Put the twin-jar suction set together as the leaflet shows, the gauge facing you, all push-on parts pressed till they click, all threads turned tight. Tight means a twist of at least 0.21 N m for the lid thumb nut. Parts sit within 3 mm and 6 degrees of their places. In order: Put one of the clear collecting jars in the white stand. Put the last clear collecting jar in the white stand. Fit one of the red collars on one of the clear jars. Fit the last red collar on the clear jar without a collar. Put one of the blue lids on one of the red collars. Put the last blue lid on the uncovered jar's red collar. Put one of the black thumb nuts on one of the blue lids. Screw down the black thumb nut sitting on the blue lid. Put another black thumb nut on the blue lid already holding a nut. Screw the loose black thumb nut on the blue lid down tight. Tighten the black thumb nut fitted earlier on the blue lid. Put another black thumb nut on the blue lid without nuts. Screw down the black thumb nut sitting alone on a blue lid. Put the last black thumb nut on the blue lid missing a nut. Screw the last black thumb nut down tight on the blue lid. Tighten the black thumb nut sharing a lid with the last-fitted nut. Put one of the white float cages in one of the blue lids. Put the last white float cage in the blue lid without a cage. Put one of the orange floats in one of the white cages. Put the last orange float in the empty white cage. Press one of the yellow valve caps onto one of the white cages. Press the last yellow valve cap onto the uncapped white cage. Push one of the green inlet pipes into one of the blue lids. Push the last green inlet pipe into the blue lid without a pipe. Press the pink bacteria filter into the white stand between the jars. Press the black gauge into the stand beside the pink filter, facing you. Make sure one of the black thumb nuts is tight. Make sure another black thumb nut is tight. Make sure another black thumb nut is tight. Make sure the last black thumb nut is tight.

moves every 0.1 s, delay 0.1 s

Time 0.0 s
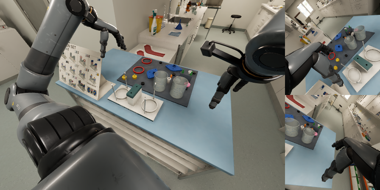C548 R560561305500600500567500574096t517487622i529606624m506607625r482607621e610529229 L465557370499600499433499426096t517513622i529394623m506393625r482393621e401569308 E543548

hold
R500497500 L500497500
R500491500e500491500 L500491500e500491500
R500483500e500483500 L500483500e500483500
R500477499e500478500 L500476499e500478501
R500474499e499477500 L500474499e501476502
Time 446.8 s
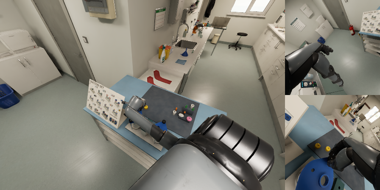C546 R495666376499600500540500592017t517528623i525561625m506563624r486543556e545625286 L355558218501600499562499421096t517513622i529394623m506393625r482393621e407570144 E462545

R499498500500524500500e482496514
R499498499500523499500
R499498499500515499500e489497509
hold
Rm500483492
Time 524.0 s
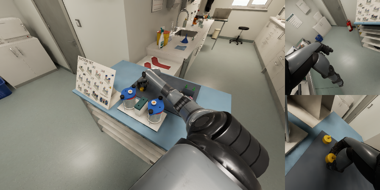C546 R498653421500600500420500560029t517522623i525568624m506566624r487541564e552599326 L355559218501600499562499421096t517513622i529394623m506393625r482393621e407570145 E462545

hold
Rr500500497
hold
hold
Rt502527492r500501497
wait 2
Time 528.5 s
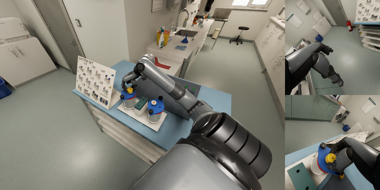C546 R479614374499600500401499513028t516522623i525568625m506566625r486543556e566599320 L355559218501600499562499421096t517513622i529394623m506393625r482393621e407570144 E462545

R500506500
R500506500
R500505500
hold
hold
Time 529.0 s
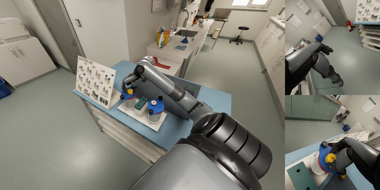C546 R479617374499600500401499513028t517522624i525568624m506565624r486543556e566600319 L355559218501600499562499421096t517513622i529394623m506393625r482393621e407570144 E462545

hold
R500505500t502528492i499486496m500487495
R500509500
R500512500
R500515500499500499500
R500517500
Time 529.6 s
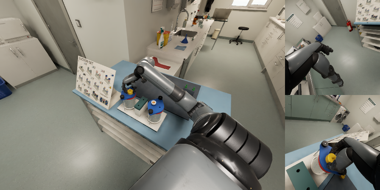C546 R479617375498600501401498513028t517522623i525567624m506565624r486543556e566600320 L355559218500600500562499421096t517513622i529394623m506393625r482393621e407570145 E462545

R500520500t503530491m500487495
R501520500
hold
hold
R501512501
R500506501
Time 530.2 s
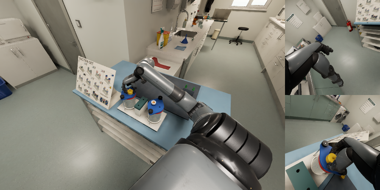C545 R479618375499600501401498513028t516521623i525567624m506565623r486543556e566600320 L355559218500600500562499421096t517513622i529394623m506393625r482393621e407571146 E462545

R500501501
R500498500499500499500
R500498500
R500498500
hold
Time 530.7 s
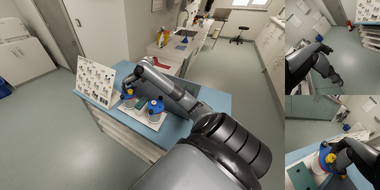C546 R479617374500600499401500513028t516521624i525567624m506565624r486543556e566600320 L355559218501600499562499421096t517513622i529394623m506393625r482393621e407570144 E462545

hold
Rt501516497i499493499m500493498
Rt500499500i500499500m500499500
Ri500501500m500501500
Rt500499500i500502500m500502500
Rt500499500i500502500m500502500
Rt500498500i500503500m500503500
Rt500494499i501508500m500510500r500499504
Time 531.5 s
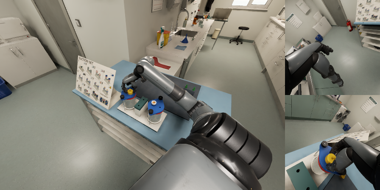C546 R479617374500600499401500513034t516518624i526570625m506568624r486543556e566599320 L355559218501600499562499421096t517513622i529394623m506393625r482393621e407570144 E462545

Rt500492499i501511500m500513500r500499505
Rt501495500m500511500r500499505
R500500500r500499506
Rr500499505
Rr500499504
